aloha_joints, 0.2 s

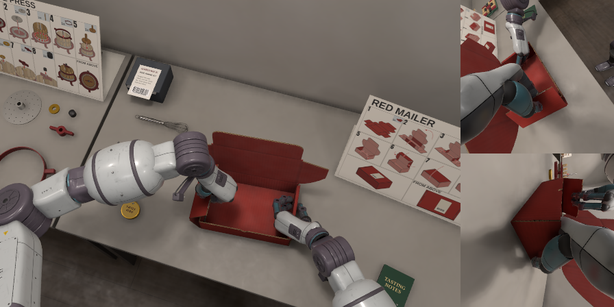R joints 60 50 -55 106 65 -31 -71, 740 -128 829, 75 8 -66, -10 100 1, 10, tips 21 43 152, 30 73 153, 6 76 154. L joints 86 38 -64 104 76 -89 -22, 655 106 937, -5 38 -93, -14 91 38, 0, tips 20 -47 153, 27 -64 155, 6 -66 154. Torso joints 473. Base. Camera 325 -127 2194, 35 16 -92, 35 -94 -3
[1.494, 0.671, -1.115, 1.818, 1.321, -1.545, -0.390, 0.00, 0.020, -0.047, 0.153, 0.027, -0.064, 0.155, 0.006, -0.066, 0.154, 1.043, 0.864, -0.963, 1.845, 1.127, -0.539, -1.241, 0.09, 0.021, 0.043, 0.152, 0.030, 0.073, 0.153, 0.006, 0.076, 0.154, 0.473, 0.000, 0.000, 0.000]

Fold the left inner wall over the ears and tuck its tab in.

[1.459, 0.713, -1.075, 1.830, 1.359, -1.487, -0.433, 0.00, 0.021, -0.046, 0.153, 0.029, -0.065, 0.155, 0.006, -0.067, 0.154, 1.007, 0.868, -0.967, 1.835, 1.112, -0.443, -1.306, 0.08, 0.022, 0.044, 0.152, 0.030, 0.073, 0.153, 0.006, 0.076, 0.154, 0.472, 0.000, 0.000, 0.000]
